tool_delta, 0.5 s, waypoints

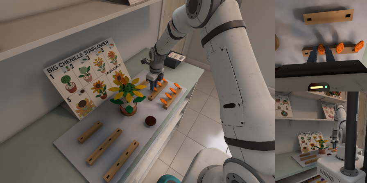R 105 588 620, 0 100 -1, 61 0 79, 23. Base. Camera 644, 1 71 70, 100 -2 0

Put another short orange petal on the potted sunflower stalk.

R500500488500500500477
